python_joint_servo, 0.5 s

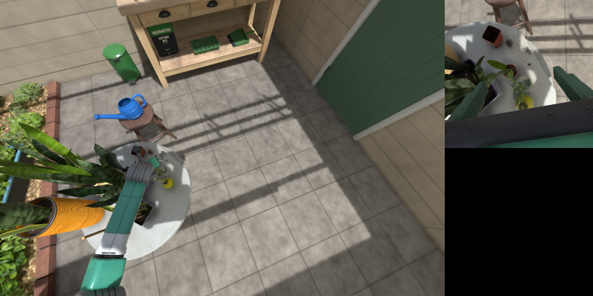R joints 84 -52 -78 88 -28 -54 134, 439 375 810, 44 32 -84, 59 -81 0, 110. Torso joints 319. Camera 256 3 1527, 36 2 -93, 5 -100 0
arm.servo_j([1.464, -0.901, -1.354, 1.542, -0.484, -0.945, 2.332])
arm.gripper.move(0.110)
torso.move(0.319)

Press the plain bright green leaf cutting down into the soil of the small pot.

arm.servo_j([1.480, -0.902, -1.365, 1.527, -0.483, -0.945, 2.325])
